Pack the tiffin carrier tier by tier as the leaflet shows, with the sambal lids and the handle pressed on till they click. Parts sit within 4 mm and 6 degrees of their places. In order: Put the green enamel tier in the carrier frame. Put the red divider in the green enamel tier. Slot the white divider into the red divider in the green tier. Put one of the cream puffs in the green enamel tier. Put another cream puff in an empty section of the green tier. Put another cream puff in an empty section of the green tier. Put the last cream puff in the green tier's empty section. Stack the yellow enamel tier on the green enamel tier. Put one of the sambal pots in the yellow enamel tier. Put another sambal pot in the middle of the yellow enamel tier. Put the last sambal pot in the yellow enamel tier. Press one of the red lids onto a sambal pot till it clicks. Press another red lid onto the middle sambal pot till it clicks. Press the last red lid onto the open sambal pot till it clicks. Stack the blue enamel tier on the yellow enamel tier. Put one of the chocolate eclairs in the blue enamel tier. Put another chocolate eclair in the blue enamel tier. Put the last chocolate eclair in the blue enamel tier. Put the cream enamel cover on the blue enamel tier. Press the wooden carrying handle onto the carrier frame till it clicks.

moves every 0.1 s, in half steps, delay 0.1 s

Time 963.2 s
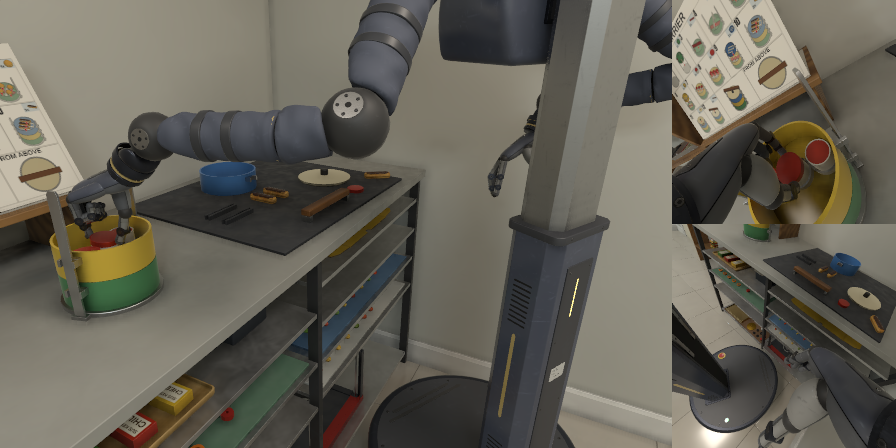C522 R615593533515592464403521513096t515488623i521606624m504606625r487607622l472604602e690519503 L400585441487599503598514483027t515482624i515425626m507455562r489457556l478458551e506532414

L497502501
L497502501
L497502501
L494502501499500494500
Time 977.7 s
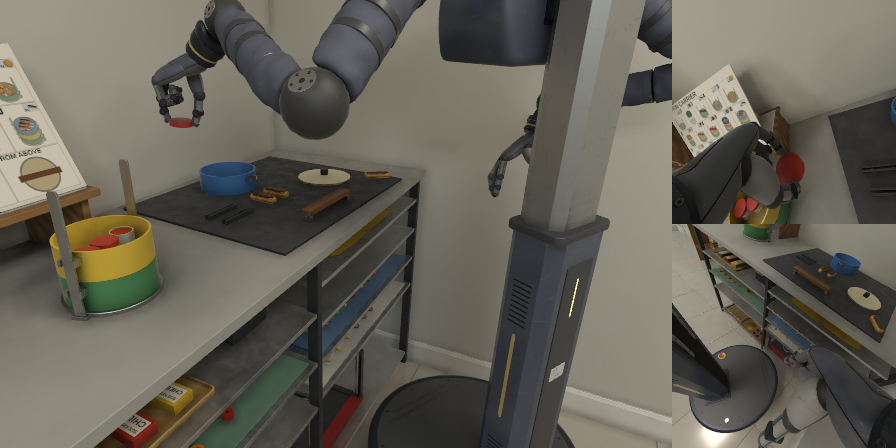C522 R615593533515592464403521513096t515488623i521606624m504606625r487607622l472604602e690519503 L422543488491599512598511484026t516482625i515426625m507455563r489457556l478458551e493525415

L445494405501496503500
L447506406498496503500
L449528410498496503500e522494481
L452550419501496503500e523498486
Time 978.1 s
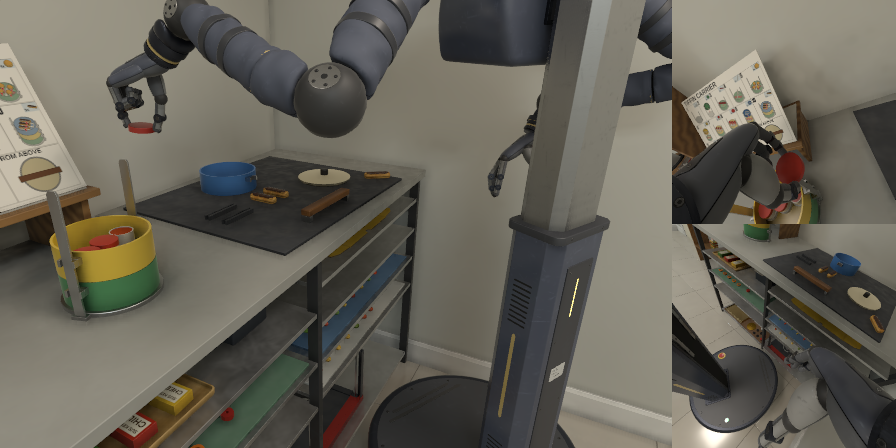C522 R615594533515592464403521513096t515488623i521606624m504606625r487607622l472604602e690519503 L409544465489599512598513487026t516482625i515426625m507455563r489457556l478458551e499523409

L463574436501496503500
L474592452
L484604470499498502500
L491604485
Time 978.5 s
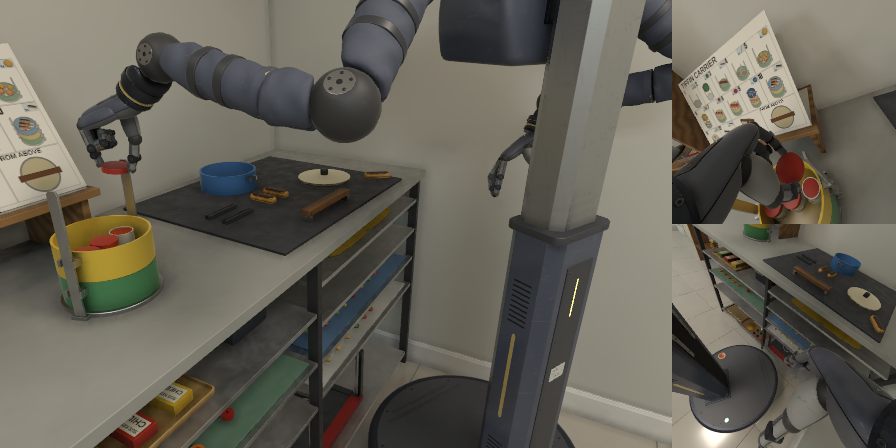C522 R615593533515592464403521513096t515488623i521606624m504606625r487607622l472604602e690519503 L403559454488599512598513488027t516482625i515426625m507455563r489457556l478458551e503525409

L498596496
L500582500
L502560501
L502538501
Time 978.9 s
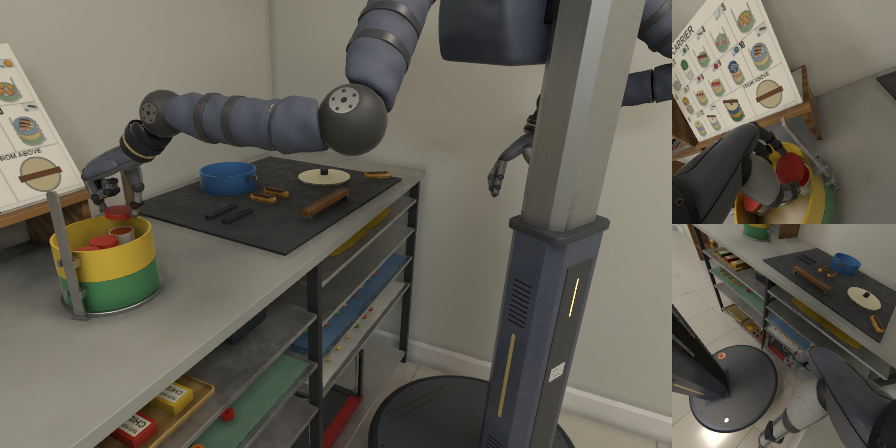C522 R615593533515592464403521513096t515488623i521606624m504606625r487607622l472604602e690519503 L402580453488599512598514489027t516482625i515426625m507455563r489457556l478458551e506531414

L502518501
hold
hold
Lt500488498
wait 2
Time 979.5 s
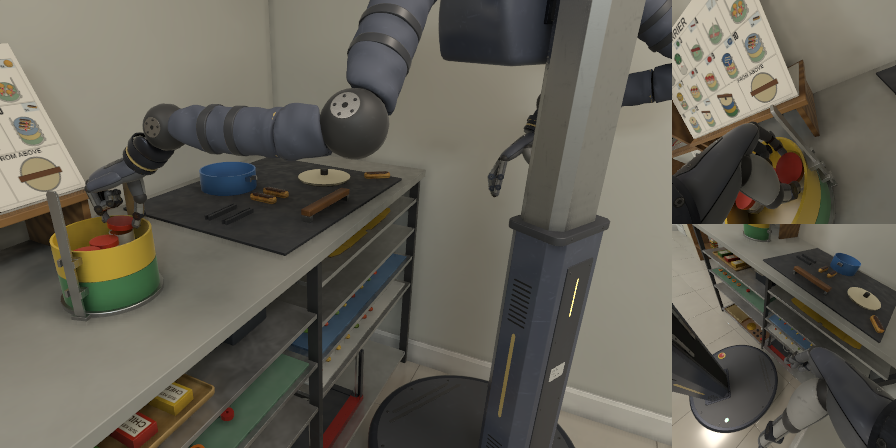C522 R615594533515592464403521513096t515488623i521606624m504606625r487607622l472604602e690519503 L402582453487599512598514489026t516482625i515426625m507455563r489457556l478458551e506532414

L498502499
L498506499502498501500
L499508502
L500510500
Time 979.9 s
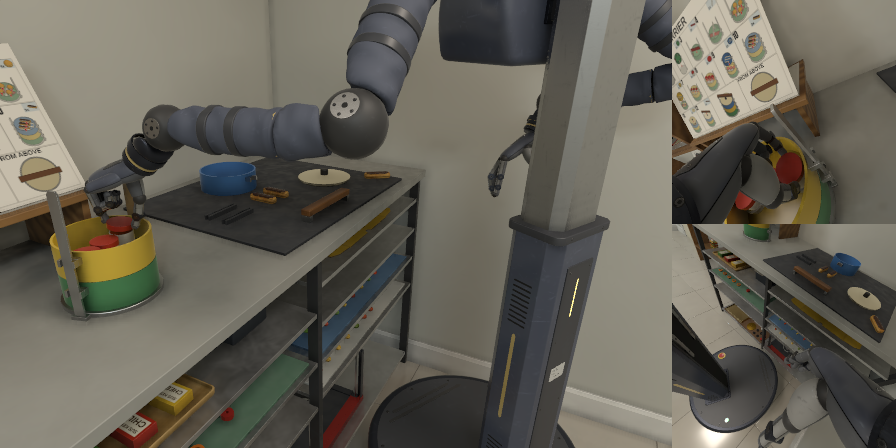C522 R615593533515592464403521513096t515488623i521606624m504606625r487607622l472604602e690519503 L402583453487598512598514490026t515482625i515426625m507455563r489457556l478458551e506532415

L500508500
L500506500
hold
L500502500
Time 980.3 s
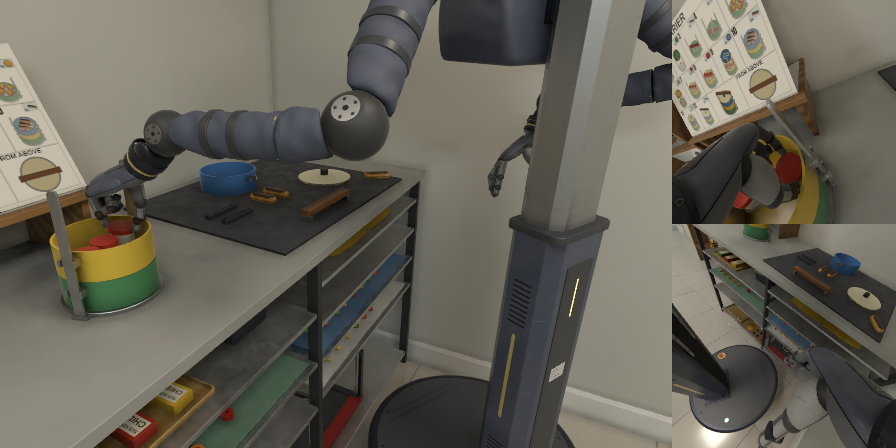C522 R615593533515592464403521513096t515488623i521606624m504606625r487607622l472604602e690519503 L402584453487598512598514490026t515482625i515426625m507455563r489457556l478458551e506533415

L499504502
hold
L497502501
L496502500499500497500
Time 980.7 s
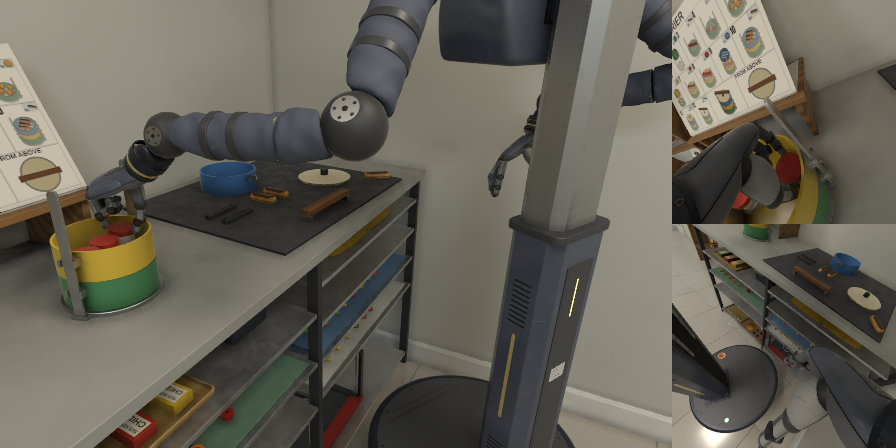C522 R615594533515592464403521513096t515488623i521606624m504606625r487607622l472604602e690519503 L401585453487598512598514490026t515482625i515426625m507455563r489457556l478458551e506533416

L494502501500500493500
L496502500499500487500
L497502501498500484500
L497502501499500487500
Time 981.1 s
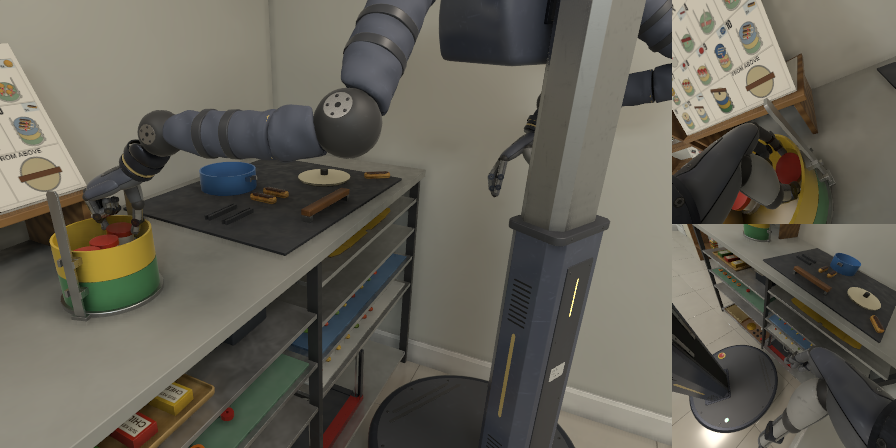C522 R615594533515592464403521513096t515488623i521606624m504606625r487607622l472604602e690519503 L401586453493599512599508490027t515482625i515426625m507455563r489457556l478458551e502531416

L497500501499500490500
L500500500498500492500
L500500500499500494500
L500500500
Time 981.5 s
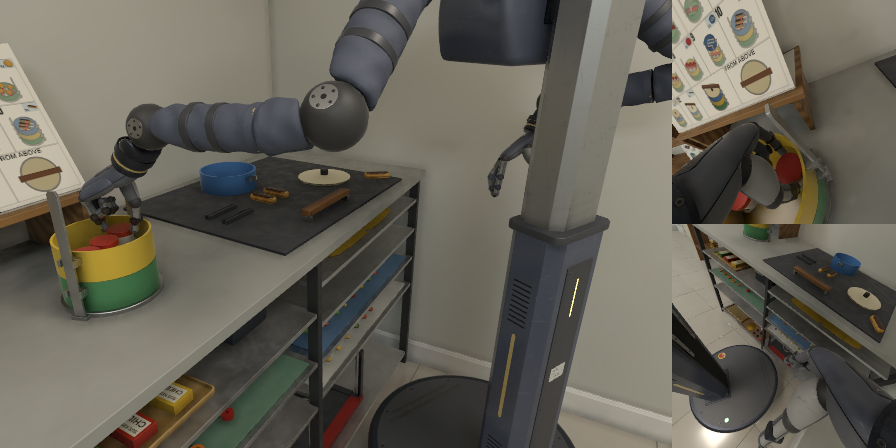C522 R615594533515592464403521513096t515488623i521606624m504606625r487607622l472604602e690519503 L401586453501599511599500490027t515482625i515426625m507455563r489457556l478458551e499529416

hold
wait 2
L500502500t501483497i502516497
L500504500t501482496i502517496
L500508500
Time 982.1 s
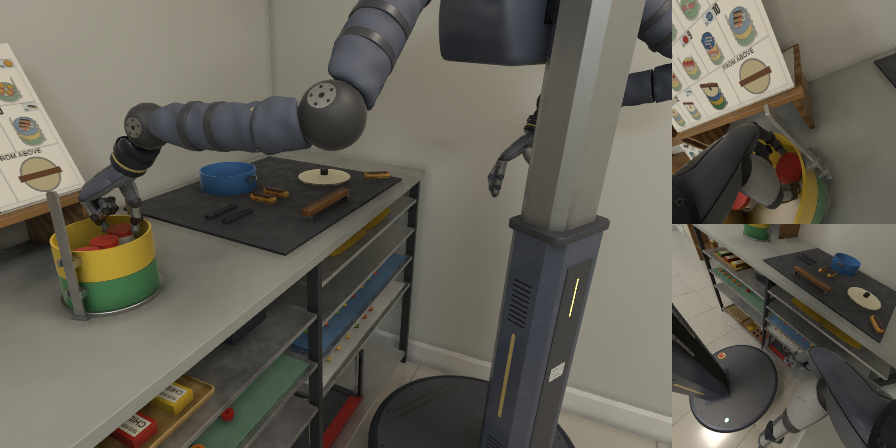C522 R615594533515592464403521513096t515488623i521606624m504606625r487607622l472604602e690519503 L401586453501599511599500490026t515482625i515426625m507455563r489457556l478458551e499529416

L500510500
hold
hold
hold
L500504500
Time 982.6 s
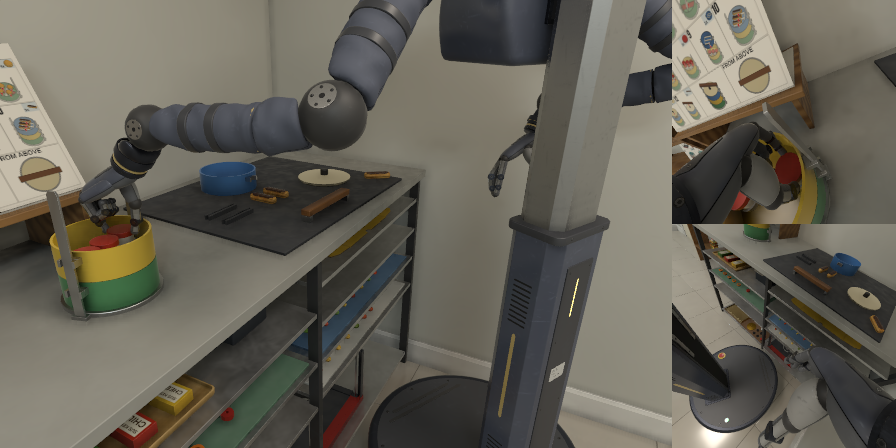C522 R615594533515592464403521513096t515488623i521606624m504606625r487607622l472604602e690519503 L401586453501599511599500490026t515482624i515426625m507455563r489457556l478458551e499529416

L500502500t501487498i501513498
Lt500495500i500504500
Lt500501500i500499500
L501502498t500502500i500498500
Lt500503500i500497500
Lt500504500i500496500
hold
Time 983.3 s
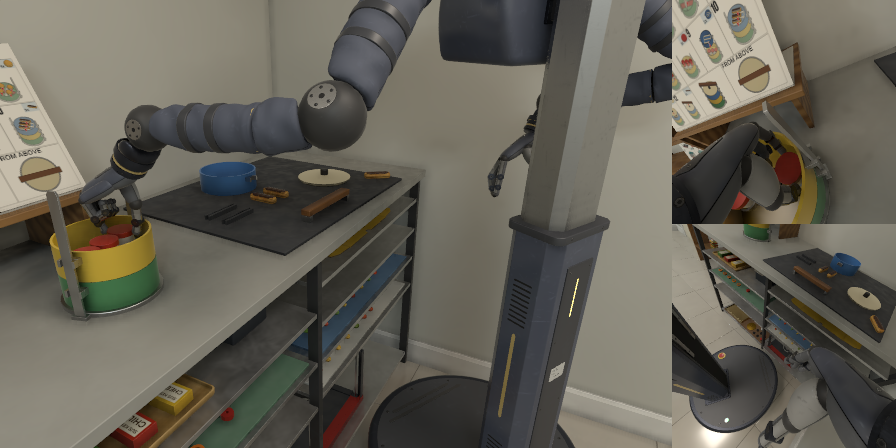C522 R615593533515592464403521513096t515488623i521606624m504606625r487607622l472604602e690519503 L401587453501599511599500490032t515486624i515422625m507455563r489457556l478458551e499529416

Lm500501505r500501504l500501501
L499496502i500499500m500501506l501502505
L499488502i500499500m500500506r501503504l500502504
L500476500m500500506r500501505l501501506
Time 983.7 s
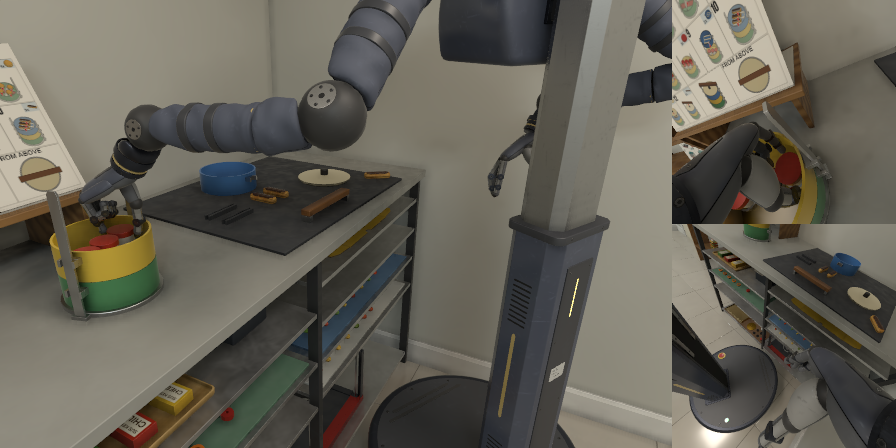C522 R615593533515592464403521513096t515488623i521606624m504606625r487607622l472604602e690519503 L401586453501599511599500490035t515488624i515420625m507456568r490459560l478460554e499529416

L501464498t500499500m500500505r500501505l501501504
L502460501r500499503l501501504
L500466500m499500502r500500502l500500502
L500476500l500500501
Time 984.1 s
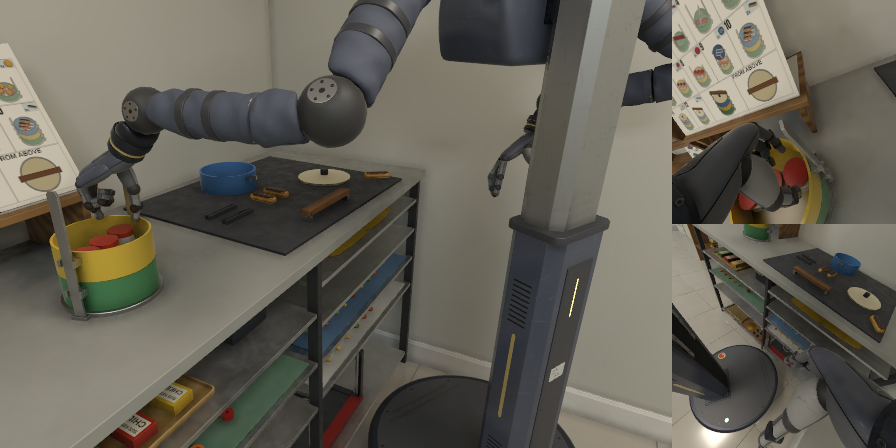C522 R615593533515592464403521513096t515488623i521606624m504606625r487607622l472604602e690519503 L401578453501599511599500490034t515487624i515420625m506456573r490459565l479461559e498527414

L500488500m500500501
hold
hold
Lt500501500i500498500
Lt500506501i501492501m499499511r500500503l501500501
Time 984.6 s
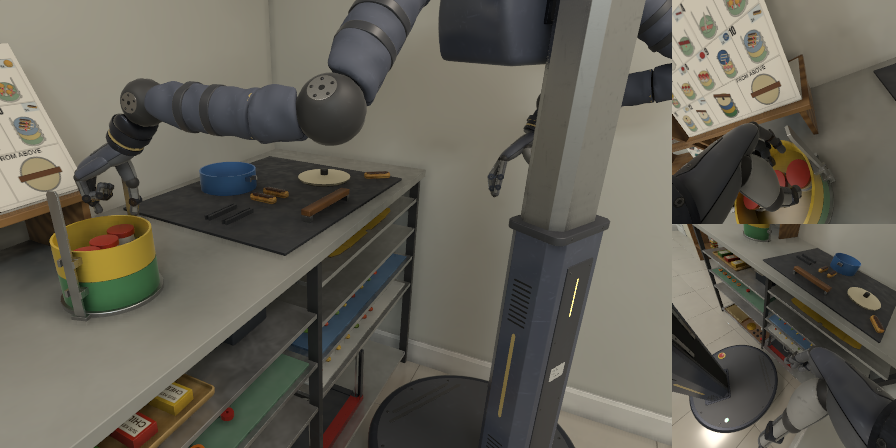C522 R615593533515592464403521513096t515488623i521606624m504606625r487607622l472604602e690519503 L401577453501599511599500490034t515487624i515419625m506456574r490460566l478461560e498527413

Lt500515501i503483501m498488533r499499525l502503513
Lt500521499i505482500m498459546r498474550l499491537
Lt500518498i505485498m499446537r497443550l493460546
Li503492498m500457515r499443527l491434526
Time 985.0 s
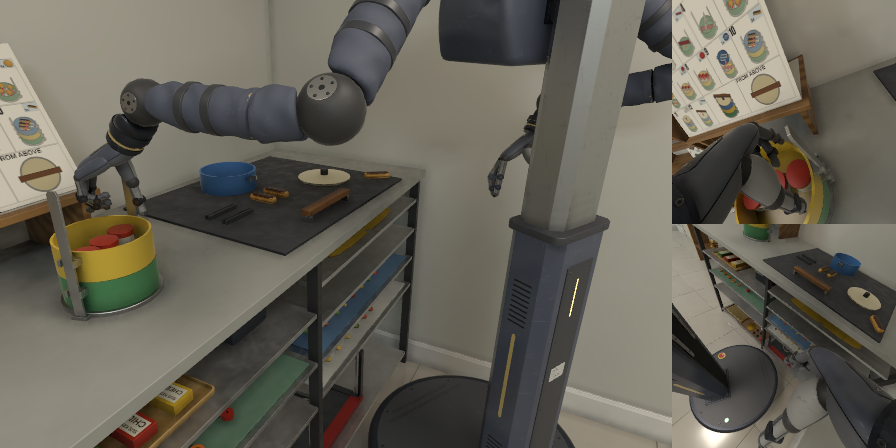C522 R615593533515592464403521513096t515488623i521606624m504606625r487607622l472604602e690519503 L401577453501599511599500490084t515508624i520398625m504420624r488434618l477450600e498527413

Lm500478501r500461504l492448504
Lm500488499r500482498l500478495
Ll501492496
hold
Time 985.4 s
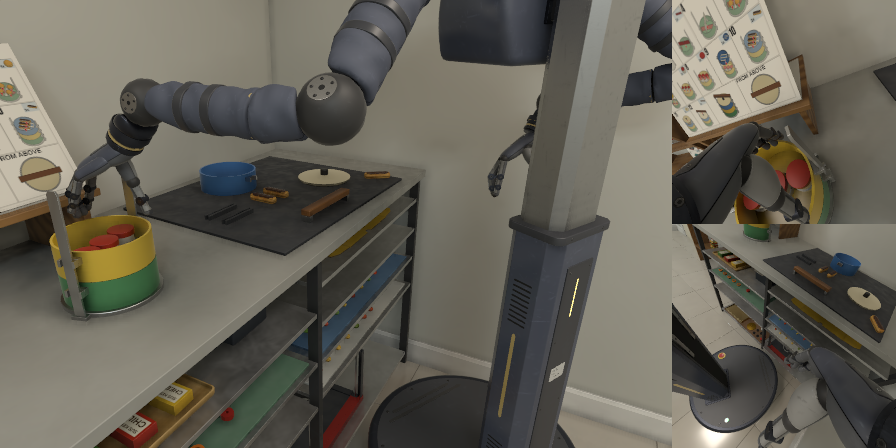C522 R615593533515592464403521513096t515488623i521606624m504606625r487607622l472604602e690519503 L401577453501599511599500490096t515512623i521395624m504394625r487394622l472400605e498527413

hold
hold
L500482500t500487501i500508501m500509500r500508500l500507504
L500460500t500483501i500512501m500512500r500512500l501510505e493482486
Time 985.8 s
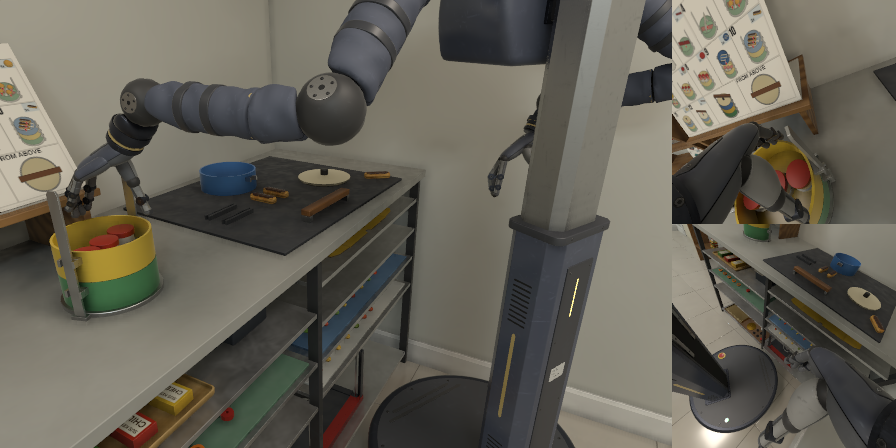C522 R615594533515592464403521513096t515488623i521606624m504606625r487607622l472604602e690519503 L401575453501599511599500490096t515509624i521397625m504396625r487395622l472399604e498526413

L500436500t500485501i500513500m500512500r500511500l501510505
L500416500t500487500i500511500m500512500r500511500l500511503
L502400501t500487500i500512500m500512500r500511500l500511502
L501394506500502500500t500487500i500512500m500512500r500511500l500513500
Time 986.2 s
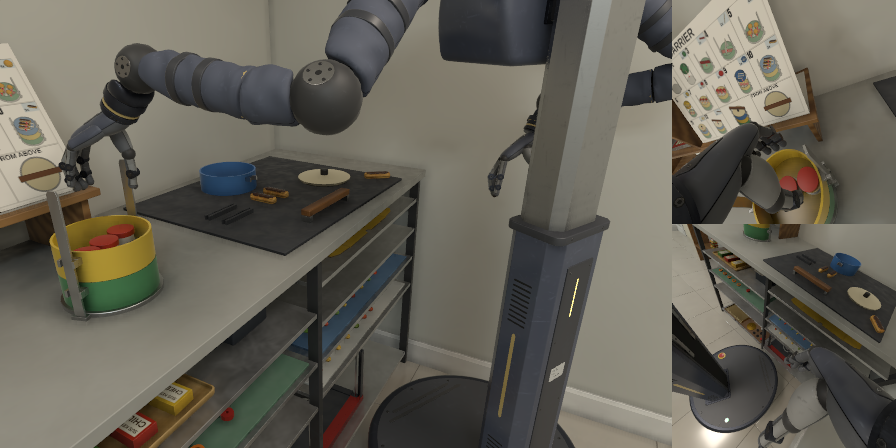C522 R615593533515592464403521513096t515488623i521606624m504606625r487607622l472604602e690519503 L401558453501599511599500490060t515489624i521414626m504413625r487411622l472415609e496521409

L508406529499510502500t500489500i500512500m500512500r500511500l500511500
L515430555500518504500t500491500i500512500m500512500r500512500l500511500
L520476580500526507500t500492500i500510500m500512500r500512500l500505500
L524520596499530509500t500498500i500502500m500501500l500503500
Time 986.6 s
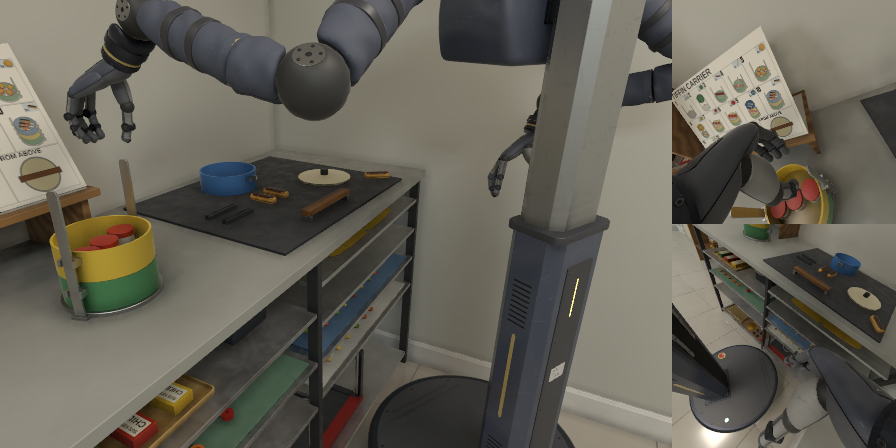C522 R615593533515592464403521513096t515488623i521606624m504606625r487607622l472604602e690519503 L403544461499599510598503481035t515477624i521428626m504427625r487424622l472427609e493517408

L527542601501532510500i500503500m500502500r500503500l500502500e491508513
L527544601502532508500t500498499i500503499m500502499r500503500
L527544601503532509500t501491498i500507499m500505499
L526544600503532509500t500499500i500501500m499500500
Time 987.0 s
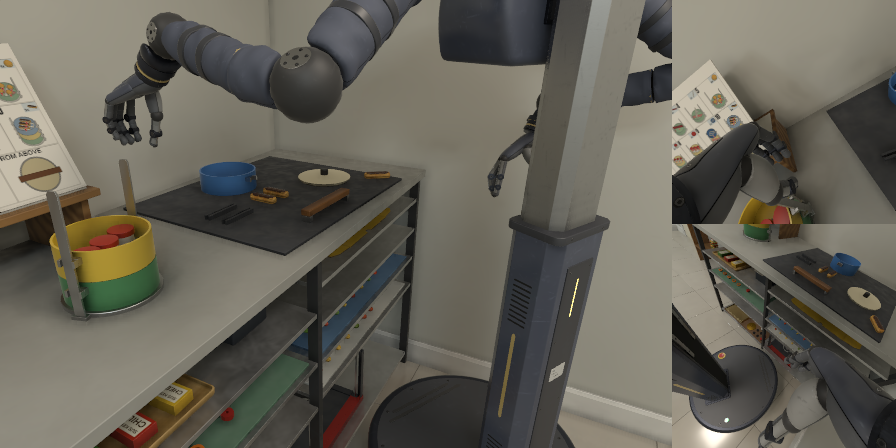C522 R615593533515592464403521513096t515488623i521606624m504606625r487607622l472604602e690519503 L409553485494599511589510456025t515473624i521434625m504432625r487432622l472430609e489520412

L527546598505532510500t501495499i500503500m500501500
L526544600505532510500t500503501i500498501m500501501
L527546601505532510500
L526546600506532509500
